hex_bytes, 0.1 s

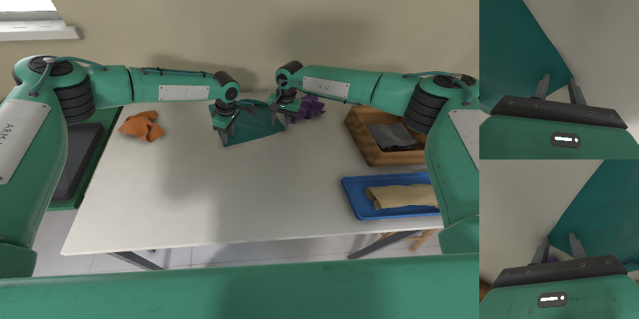R 159 553 589, 0 100 -1, -92 1 38, 41. L -44 549 519, 0 100 -1, -43 -1 -90, 39. Head -3 53. Camera 573, 0 80 60, 100 0 0

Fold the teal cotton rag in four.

7FF7FE8278008008009F8800802831800800800A4C800800
